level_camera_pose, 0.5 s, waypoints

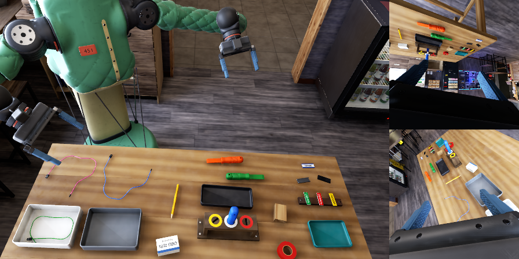R -334 635 475, 75 64 -14, -33 19 -93, 110. L 207 661 861, 29 61 -74, 96 -16 24, 110. Camera 949, 3 76 65, 100 -4 0
R416659369575564486467519407110 L552665465529561426596484524110

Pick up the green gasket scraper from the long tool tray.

R416659369576564486467519407110 L547679441517580443590463476110
